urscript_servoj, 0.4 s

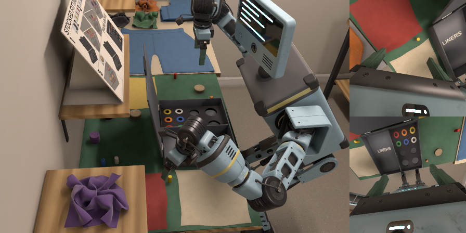R joints 170 13 -83 74 -50 115 -108, 429 -50 367, 0 0 -100, 0 -100 0, 110. L joints 124 56 -54 91 92 -110 -10, 559 358 181, 19 -18 -97, -71 -70 -1, 110. Torso joints 261. Base. Camera 678 1140 1126, -10 -73 -67, -99 10 3
servoj([2.9609, 0.2340, -1.4505, 1.2887, -0.8801, 2.0087, -1.8798]) # right
rq_move(0) # right
servoj([2.1711, 0.9776, -0.9469, 1.5871, 1.6079, -1.9151, -0.1671]) # left
rq_move(0) # left
set_torso([0.261])
set_base([0.000, 0.000, 0.0000])

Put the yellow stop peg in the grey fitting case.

servoj([2.9590, 0.2351, -1.4511, 1.2911, -0.8805, 2.0070, -1.8795]) # right
servoj([2.1357, 0.9835, -1.0727, 1.7206, 1.5796, -1.7851, 0.0600]) # left
rq_move(139) # left
